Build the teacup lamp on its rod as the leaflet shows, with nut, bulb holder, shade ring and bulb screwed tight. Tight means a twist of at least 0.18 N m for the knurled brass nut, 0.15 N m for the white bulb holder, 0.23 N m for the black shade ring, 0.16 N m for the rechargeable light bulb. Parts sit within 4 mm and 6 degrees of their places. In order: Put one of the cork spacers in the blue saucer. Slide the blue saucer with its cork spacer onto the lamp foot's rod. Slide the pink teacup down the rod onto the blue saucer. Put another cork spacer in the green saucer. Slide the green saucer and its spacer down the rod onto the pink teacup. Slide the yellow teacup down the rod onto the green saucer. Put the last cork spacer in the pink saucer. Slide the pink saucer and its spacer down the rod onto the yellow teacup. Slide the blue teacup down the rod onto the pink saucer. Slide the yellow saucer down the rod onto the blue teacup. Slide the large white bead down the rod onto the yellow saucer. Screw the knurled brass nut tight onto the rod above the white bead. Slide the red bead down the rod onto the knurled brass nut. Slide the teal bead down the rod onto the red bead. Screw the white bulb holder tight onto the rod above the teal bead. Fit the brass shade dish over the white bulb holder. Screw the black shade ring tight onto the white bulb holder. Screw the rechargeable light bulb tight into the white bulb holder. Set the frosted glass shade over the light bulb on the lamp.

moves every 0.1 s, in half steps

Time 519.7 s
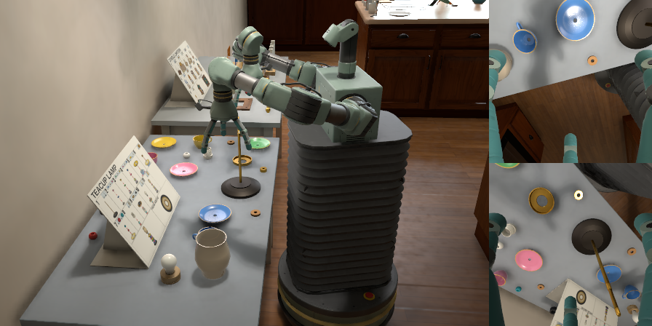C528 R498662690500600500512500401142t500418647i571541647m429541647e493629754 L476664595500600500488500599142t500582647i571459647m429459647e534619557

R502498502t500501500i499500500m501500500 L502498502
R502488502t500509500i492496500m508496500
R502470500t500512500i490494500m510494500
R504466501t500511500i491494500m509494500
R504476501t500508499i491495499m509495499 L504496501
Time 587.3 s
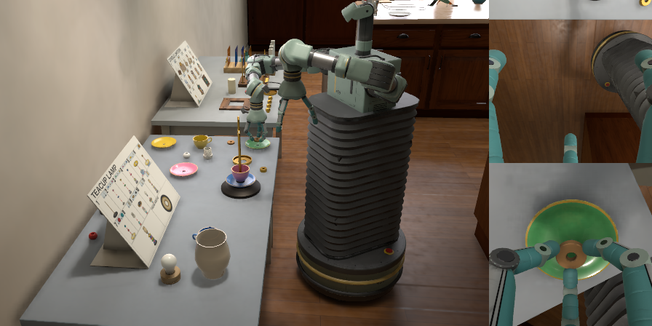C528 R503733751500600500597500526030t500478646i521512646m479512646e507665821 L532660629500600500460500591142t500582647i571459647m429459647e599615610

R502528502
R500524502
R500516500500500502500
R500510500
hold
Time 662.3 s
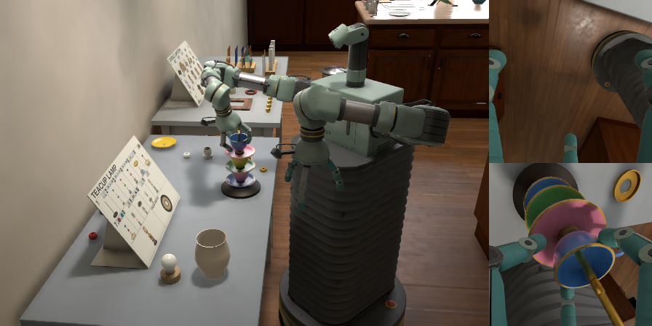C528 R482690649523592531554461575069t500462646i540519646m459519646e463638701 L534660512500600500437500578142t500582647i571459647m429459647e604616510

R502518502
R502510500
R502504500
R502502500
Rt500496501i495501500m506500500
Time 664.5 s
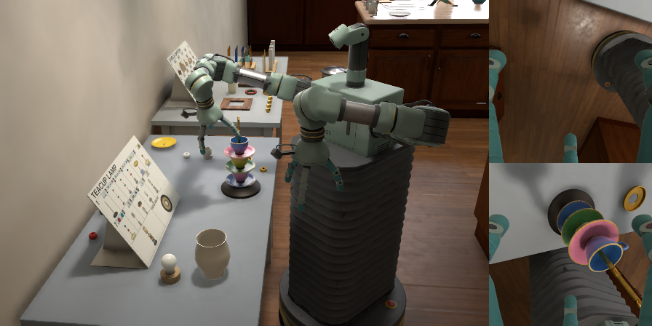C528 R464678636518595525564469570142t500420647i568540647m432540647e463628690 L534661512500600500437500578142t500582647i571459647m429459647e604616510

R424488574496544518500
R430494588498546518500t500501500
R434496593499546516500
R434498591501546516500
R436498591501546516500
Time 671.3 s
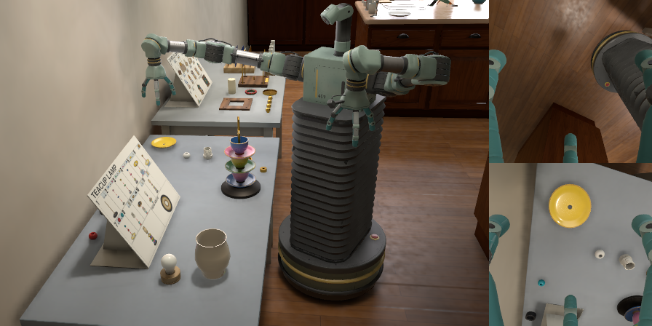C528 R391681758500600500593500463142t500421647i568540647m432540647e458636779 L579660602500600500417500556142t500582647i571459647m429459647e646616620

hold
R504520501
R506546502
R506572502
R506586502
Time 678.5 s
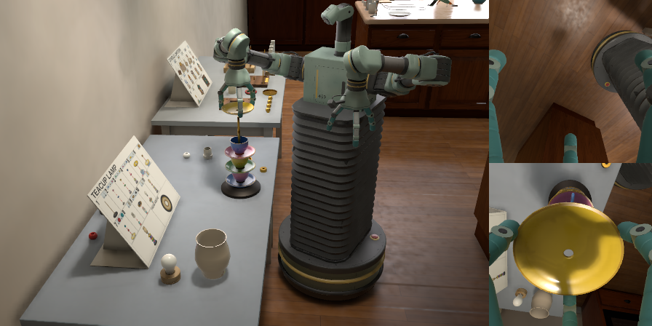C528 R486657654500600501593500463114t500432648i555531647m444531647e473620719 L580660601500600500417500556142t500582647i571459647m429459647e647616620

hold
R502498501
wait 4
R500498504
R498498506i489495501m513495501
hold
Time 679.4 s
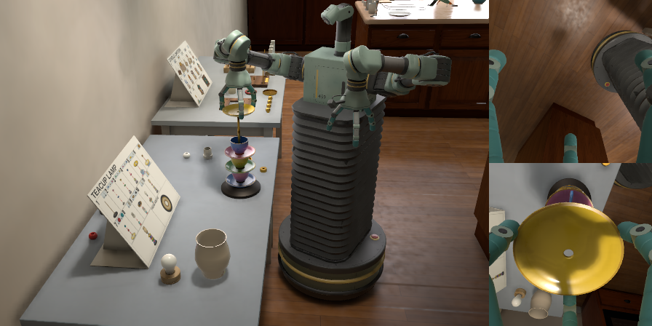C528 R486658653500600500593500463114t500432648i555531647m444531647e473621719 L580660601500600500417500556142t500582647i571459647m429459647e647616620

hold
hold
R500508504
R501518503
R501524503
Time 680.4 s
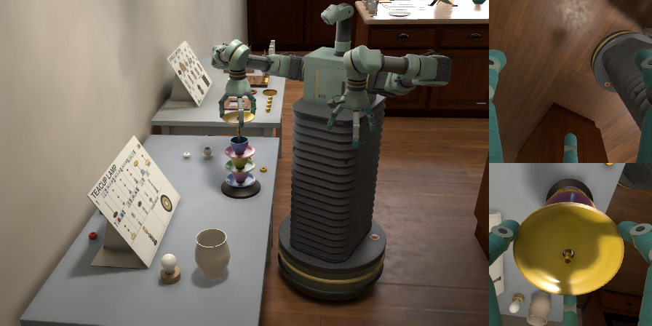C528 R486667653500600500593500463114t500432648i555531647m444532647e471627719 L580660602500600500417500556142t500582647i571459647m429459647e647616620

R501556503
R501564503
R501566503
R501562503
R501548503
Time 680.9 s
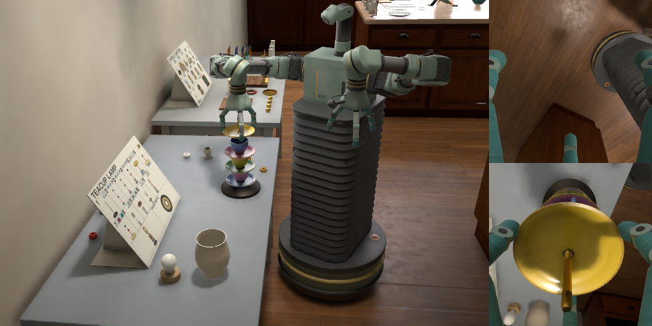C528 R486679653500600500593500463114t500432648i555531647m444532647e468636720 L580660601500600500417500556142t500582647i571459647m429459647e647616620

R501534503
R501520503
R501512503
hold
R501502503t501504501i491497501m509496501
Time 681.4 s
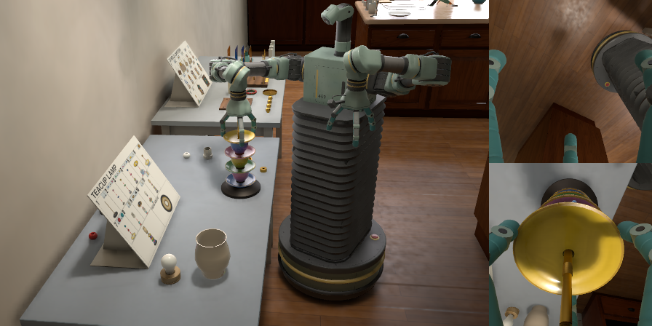C528 R486685653500600500593500463114t500432648i555531647m444532647e467640720 L580660602500600500417500556142t500582647i571459647m429459647e647616620

Rt500501500i497499500m503499500
Rt500499500i501500500m499500500
Rt500498500i502501500m498501500
Rt500497500i503502500m497502500
Rt500496500i503502500m497502500
R501498503t500493499i509506500m492505500
Rm493505500
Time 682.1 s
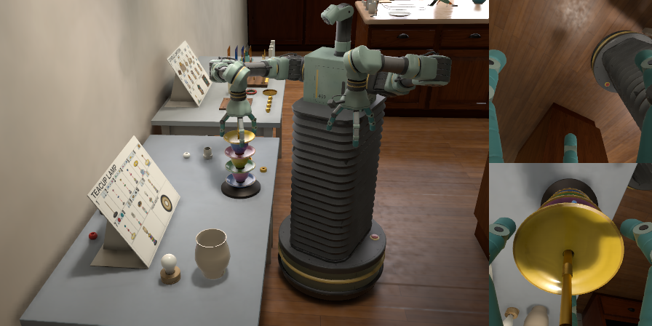C528 R486685653500600500593500463127t500426647i561534647m438535647e467640720 L580660601500600500417500556142t500582647i571459647m429459647e647616620

hold
hold
Ri500501500
hold
hold
hold
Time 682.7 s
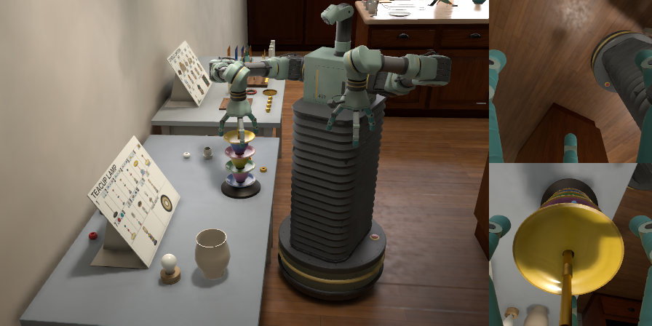C528 R486685653500600500593500463138t500423646i566538647m433538647e467640720 L580660602500600500417500556142t500582647i571459647m429459647e647616620

R501474503
R501448503
R501420503
R501404503t500505500i497498500m503498500
R496388505t500513500i490494500m510494500
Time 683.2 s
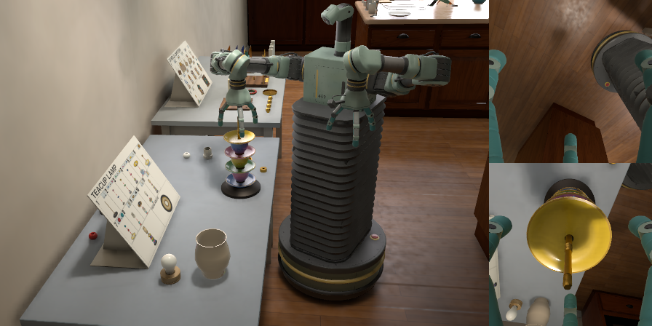C528 R486672653500600500593500463133t500426647i565537647m435537647e469633720 L580660602500600500417500556142t500582647i571459647m429459647e647616620

R486386509
R454432524t500509500i491495500m509495500
R422492540t500505500i491495499m509495499
R394540555t500504500i491495500m510495500
R387558562t500505500i490494500m510494500e455548564
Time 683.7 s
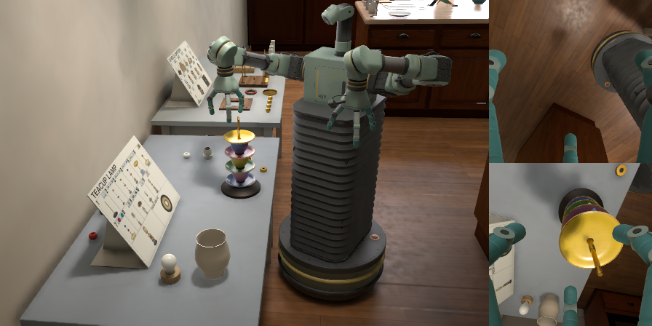C528 R472665660500600500593500463101t500439647i550529647m451529647e468625726 L580660601500600500417500556142t500582647i571459647m429459647e647616620

R391566568t500507500i489494500m511494500
R400568572499500502500t500508500i490494500m510494500
R407574575t500508500i490494500m510494500
R413578577t500508500i490494500m510494500
R419584579t500508500i490494500m510494500
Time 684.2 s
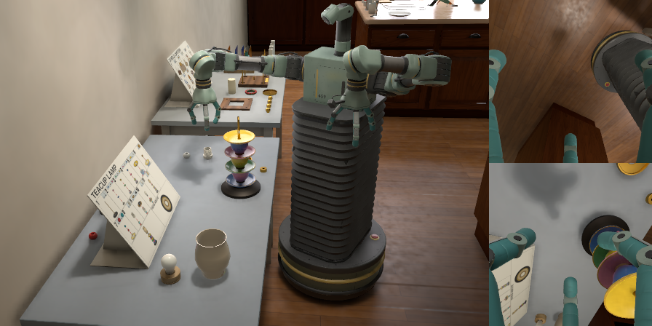C528 R451681675500600500593500463070t500451647i535520647m465520647e459636742 L580660602500600500417500556142t500582647i571459647m429459647e647616620

R422586583t500511500i495497500m505497500
R427586585t500512500i495497500m505497500
R432584589t500512500
R439584594t500505499i490494498m510494498
R443584598t500502500i499499500m501500500
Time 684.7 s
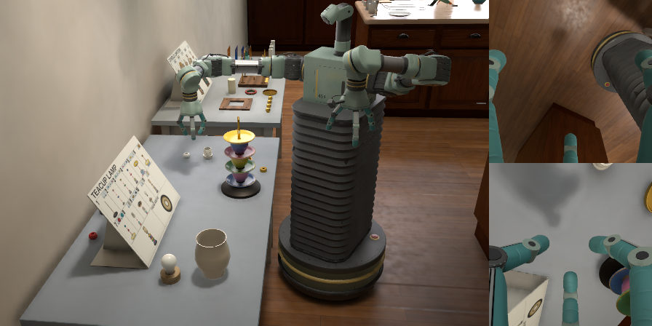C528 R435700694500600500593500463047t500465646i526515646m474515646e455647760 L580660602500600500417500556142t500582647i571459647m429459647e647616620

R447582599t500502500
R451580601
R458578600m498501500
R464572595i501501500
R472564586
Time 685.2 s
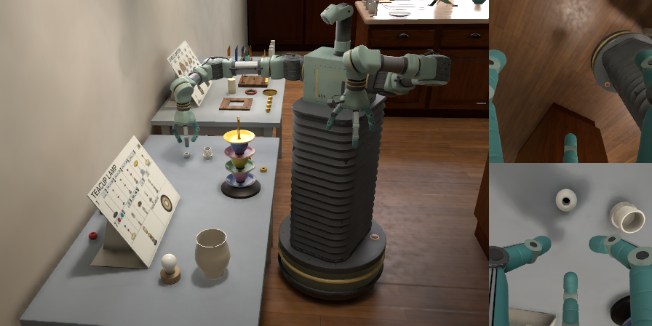C528 R426717713500600500593500463049t500467646i528516647m472517647e456655777 L579660602500600500417500556142t500582647i571459647m429459647e646616620

R478554571
R484550556
R490546541
R495532524
hold
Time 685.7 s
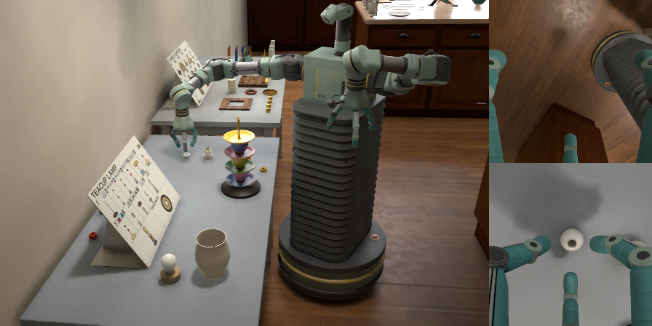C528 R422728724500600500593500463050t500467646i528516647m472517646e458658785 L579660602500600500417500556142t500582647i571459647m429459647e646616620

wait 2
R504496501
hold
R504504501
R505518498
R507532499
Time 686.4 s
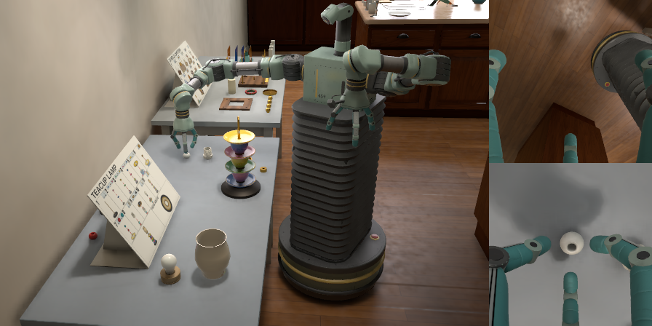C528 R422730725500600500593500463050t500467646i528516647m472517646e458659785 L579660602500600500417500556142t500582647i571459647m429459647e646616620

R507538499
R504534500
R504526501
R502518501500500500500
R502514501
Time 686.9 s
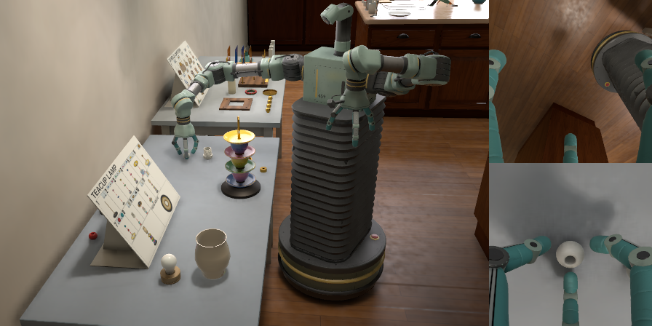C528 R422737725500600500593500463050t500467646i528516647m472517646e458662784 L579660602500600500417500556142t500582647i571459647m429459647e646616620

R503510499t500508500i493496500m507496500
R503506499t500512500i489494500m510494500
Rt500512500i489494500m510494500
Rt500501499i498499499m502499499
Rt500503498i495497497m505497497
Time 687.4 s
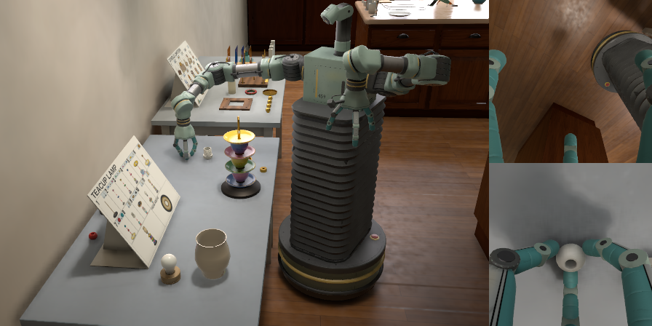C528 R422739724500600500593500463032t500476646i521512647m479512647e458662783 L579660602500600500417500556142t500582647i571459647m429459647e646616620

Rt500507497i491494495m509495496
Rt500509497i489494495m511494495
Rm510495496
R504496501
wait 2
R502486501
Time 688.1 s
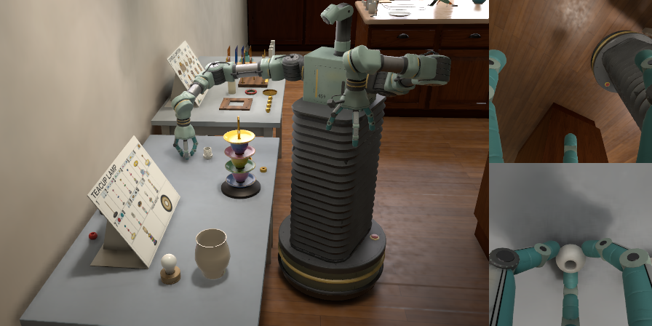C528 R423739724500600500593500463029t500478646i520511646m481511646e458662784 L579660602500600500417500556142t500582647i571459647m429459647e646616620

R502472501
R505454498
R510442491
R525430476
R538418459
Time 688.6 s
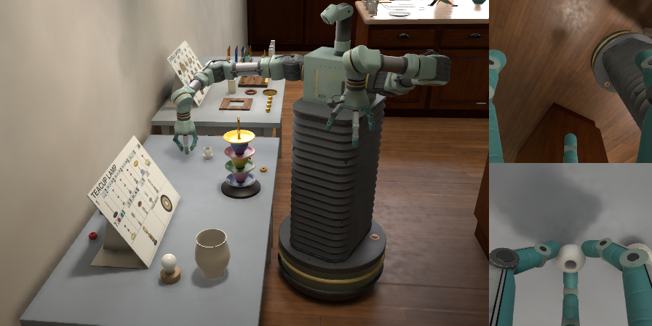C528 R424730723500600500593500463029t500478646i520511646m481511646e458660784 L579660602500600500417500556142t500582647i571459647m429459647e646616620

R554410442
R564404431
R569402424
R572400423
R572400423
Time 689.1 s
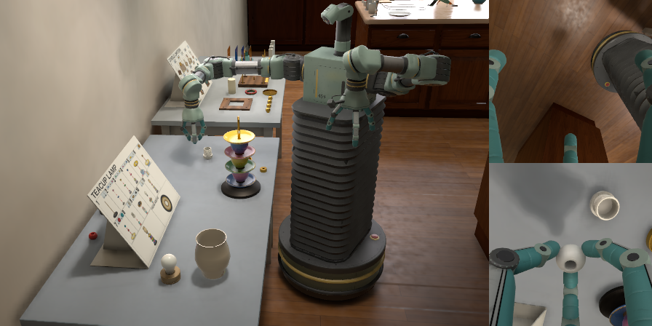C528 R435713710499600500593500463029t500478646i520511646m481511646e456654777 L579660602500600500417500556142t500582647i571459647m429459647e646616620

R572400423
R569402424
R569402424
R572402423
R572400423
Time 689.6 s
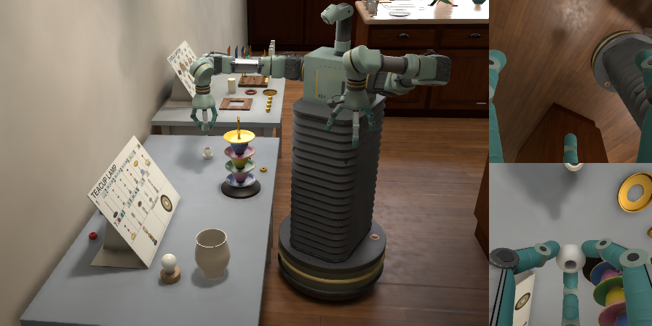C528 R451690692500600500593500463029t500478646i520511646m481511646e455645761 L579660602500600500417500556142t500582647i571459647m429459647e646616620

R572400423
R571400425
R571402425
R571402425
R572404423
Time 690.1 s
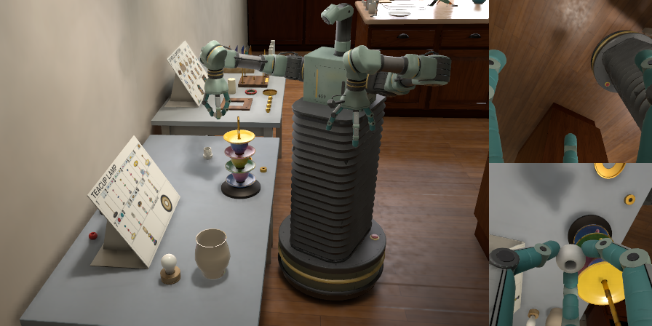C528 R464671677500600500593500463029t500478646i520511646m481511646e460631742 L580660602500600500417500556142t500582647i571459647m429459647e646616620

R570408422
R568424426
R565444429
R559470440
R549490448
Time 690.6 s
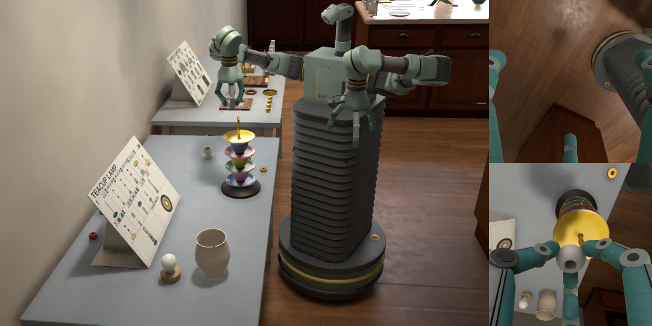C528 R480655659500600500593500463029t500478646i520511646m481511646e471620725 L580660601500600500417500556142t500582647i571459647m429459647e647616620

R536510463
R526520474
R514516486498500499500
R506508496
hold
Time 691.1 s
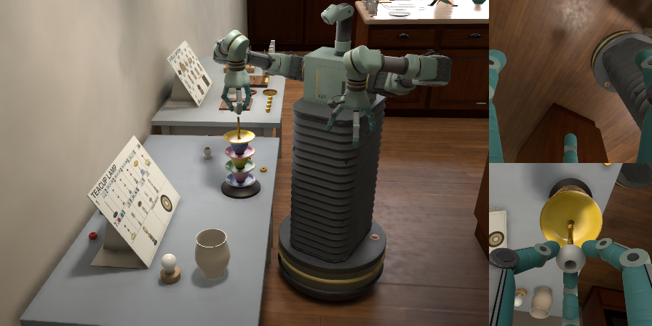C528 R485658653500600500593500463029t500478646i520511646m481511646e473621719 L580660601500600500417500556142t500582647i571459647m429459647e647616620

hold
hold
R500508504
R500520504
R500524504
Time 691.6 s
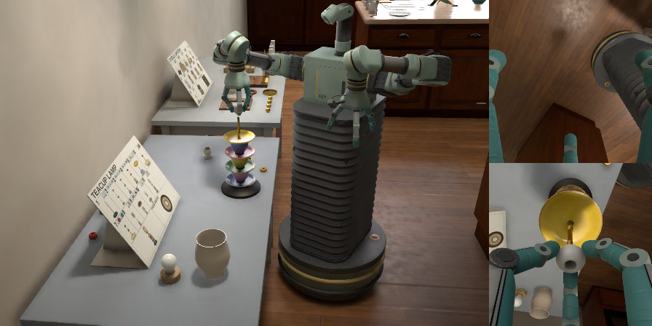C528 R485659653500600500593500463029t500478646i520511646m481511646e472623719 L580660601500600500417500556142t500582647i571459647m429459647e647616620

R500524504
R500524504
R501526503
R501534503i490496496
R501542503
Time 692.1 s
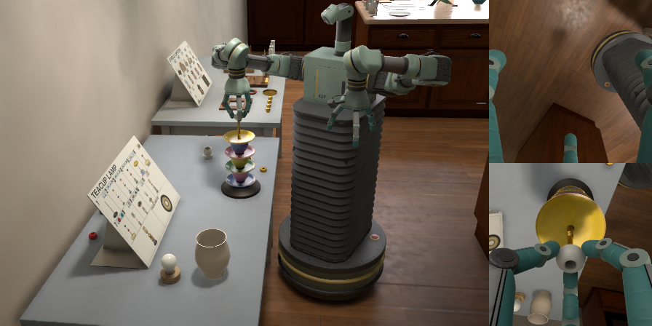C528 R485665653500600500593500463029t500478646i519512646m481511646e471627719 L580660602500600500417500556142t500582647i571459647m429459647e647616620

R501554503
R501562503
R501564503
R501560503
R501548503
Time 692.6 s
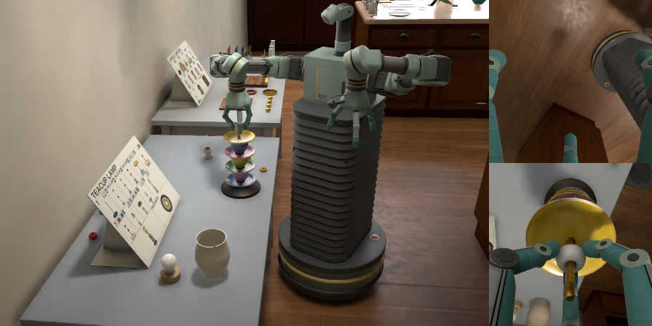C528 R485678653500600500593500463029t500478646i519512646m480511646e468637720 L580660601500600500417500556142t500582647i571459647m429459647e647616620

R501534503
R501520503
R501510503
R501504503
R501502503t500505498i493496497m508497497
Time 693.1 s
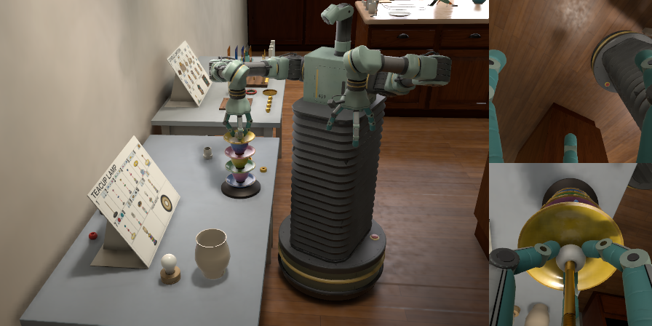C528 R485683653500600500593500463029t500478646i519512646m480511646e467640720 L580660602500600500417500556142t500582647i571459647m429459647e647616620

Rt500502499i498499499m503499499
R501500503t500499500i501500500m499500500
Rt500498500i502501500m498501500
Rt500497500i502502500m497501500
Rt500496500i503502500m496502500
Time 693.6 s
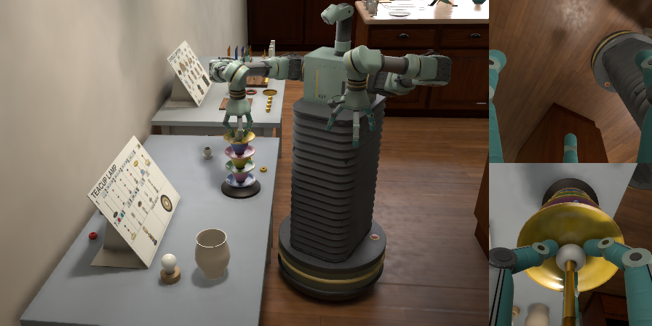C528 R485684653500600500593500463034t500475646i522513646m478513646e467641720 L580660601500600500417500556142t500582647i571459647m429459647e647616620

Rt500494500i504502500m496502500
Ri504502501m496502501
Rt500497501
Rt500498501
Ri501500500
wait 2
R501474503
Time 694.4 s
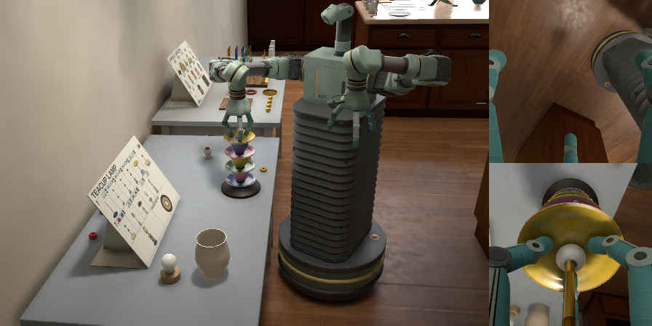C528 R485684653500600500593500463045t500469647i526515647m474515647e467641720 L580660602500600500417500556142t500582647i571459647m429459647e647616620

R501448503
R501422503
R501406503
R504390506
R509382514500498500500
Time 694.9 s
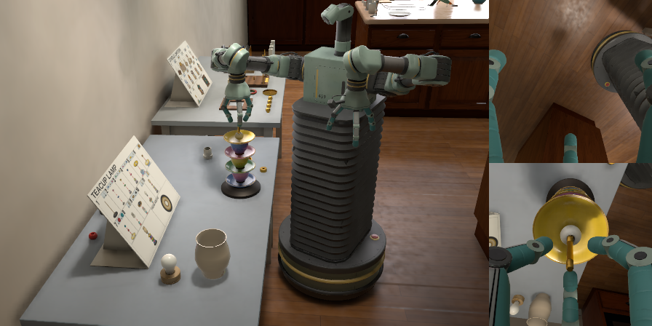C528 R485666654500600500593500463045t500469647i526515647m474515647e470629720 L580660602500600500417500556142t500582647i571459647m429459647e647616620

R531404547500496500500
R550440578500492500500
R563500596500490500500
R561548595500490500500
R553590584503492499500
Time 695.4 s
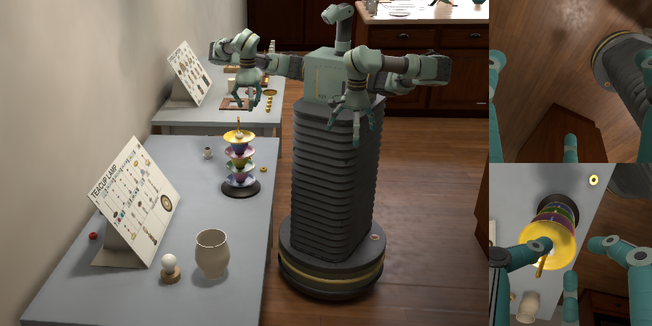C528 R496662669499600499595500468045t500469647i526515647m474515647e467624728 L580660602500600500417500556142t500582647i571459647m429459647e647616620

R545610570503492499500
R537622558e469608518
R532626549501496498500
R527630541501496498500
R524632536
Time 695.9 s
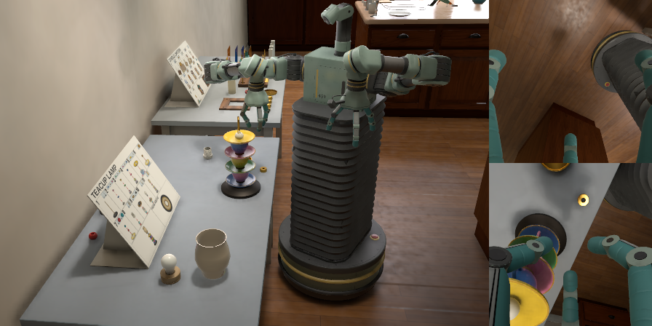C528 R503688680500600500596500472045t500469647i526515647m474515647e461646733 L580660602500600500417500556142t500582647i571459647m429459647e646616620

R522632532500496500500
R522632532
R520626532498496499500
R519618529
R516602526
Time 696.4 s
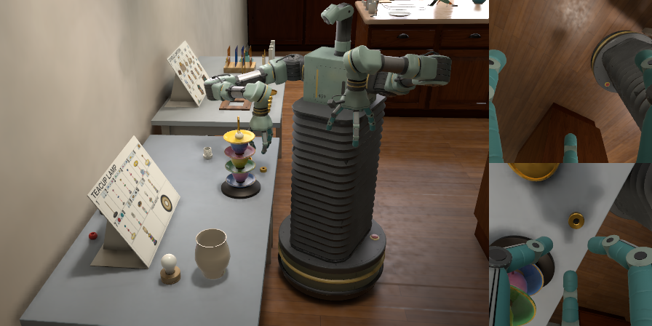C528 R507716687500600500597500474045t500469647i526515647m474515647e460666737 L580660602500600500417500556142t500582647i571459647m429459647e647616620

R513588520500498500500
R511574515
R508564512
R505542509
hold
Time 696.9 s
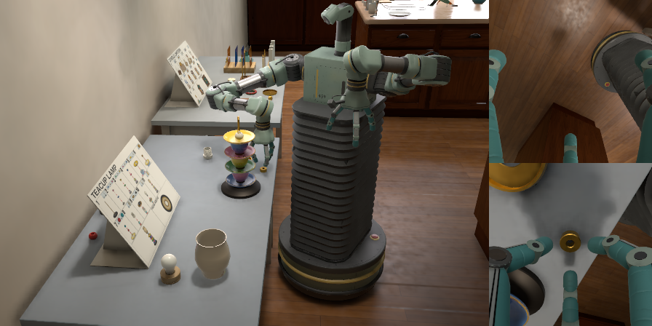C528 R509731689500600500597500475045t500469647i526515647m474515647e461676741 L580660602500600500417500556142t500582647i571459647m429459647e646616620

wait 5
R500496500
hold
hold
R502516501
R502532501
R502540501
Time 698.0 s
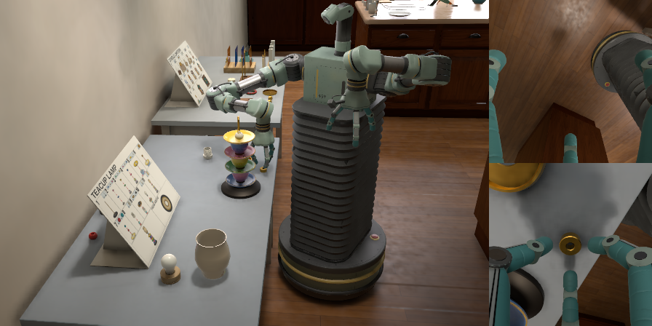C528 R509733689500600500597500475045t500469647i526515647m474515647e462678741 L580660602500600500417500556142t500582647i571459647m429459647e646616620

R502534501
R502526501
R502518501t500505500i496498500m504498500
R499510502t500513500i489494500m511494500
R499504502t500513500
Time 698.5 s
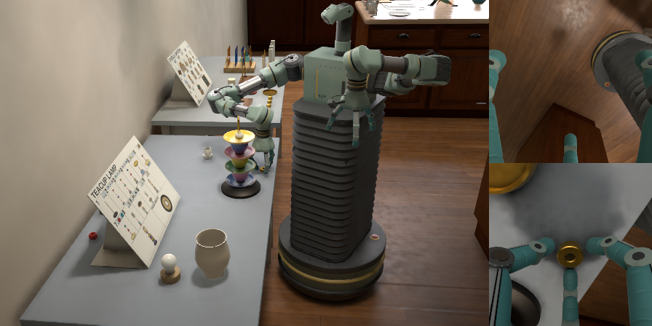C528 R509739689500600500597500475037t500474647i523513647m477513647e463681742 L580660602500600500417500556142t500582647i571459647m429459647e646616620

Rt500504499i497498499m503498499
Rt500503498i495497497m505497497
Rt500506496i491494495m509495495
Rt500509496i489494495m511494495
R502498501t500508497
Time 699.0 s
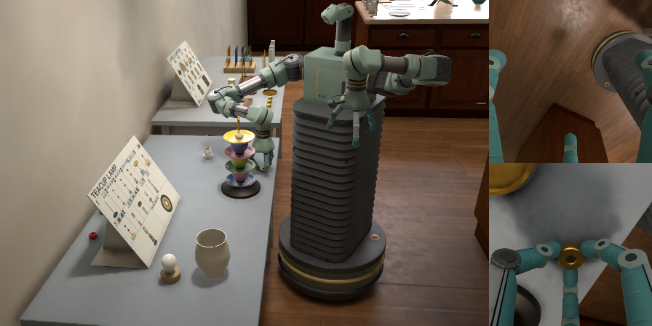C528 R508739689500600500597500475025t500480646i518510646m482510646e463682742 L580660602500600500417500556142t500582647i571459647m429459647e646616620

hold
hold
R501486503
R501472503500498500500
R500454500500496500500
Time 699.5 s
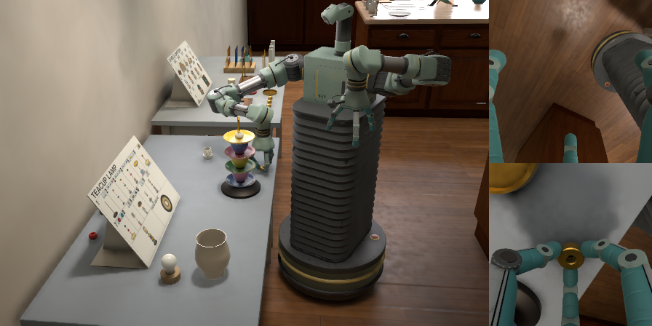C528 R509737689500600500597500475025t500480646i518511646m482510646e462681742 L580660602500600500417500556142t500582647i571459647m429459647e646616620

R500442500500492500500
R498426495500482500500
R495412491500468500500
R491394486500452500500
R490378483500438500500
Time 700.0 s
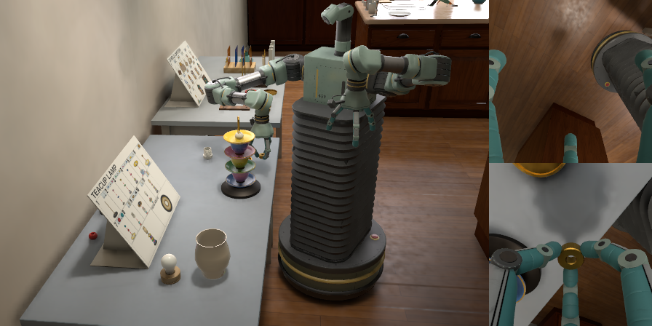C528 R507720687500600500600500496025t500480646i518511646m482510646e460670739 L580660602500600500417500556142t500582647i571459647m429459647e646616620

R487360480500428500500
R485350479500420500500
R484342476500416500500
R484344476500410500500
R483358474500404500500
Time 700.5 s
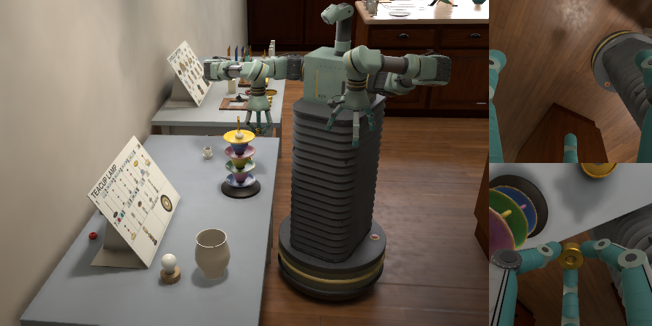C528 R504688682500600500584500554025t500480646i518511646m482510646e460644735 L580660602500600500417500556142t500582647i571459647m429459647e646616620

R481378471500396500500
R480402470500392500500
R480422470500390500500
R478434470499390502500
R478440468499390502500
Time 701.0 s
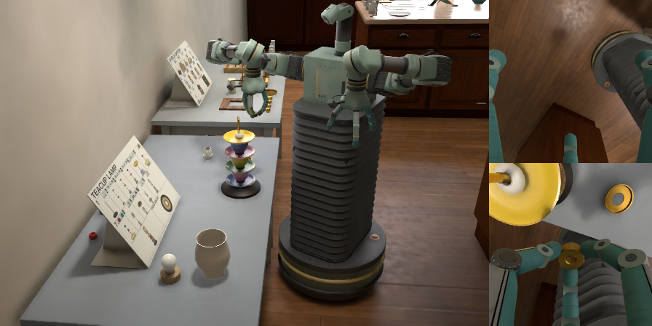C528 R499669675500600500520500598025t500480646i518511646m482510646e464625734 L580660602500600500417500556142t500582647i571459647m429459647e646616620

R478442468499390502500
R480444470500390500500
R480448470498390499500
R480452470498390499500
R480458470497390501500
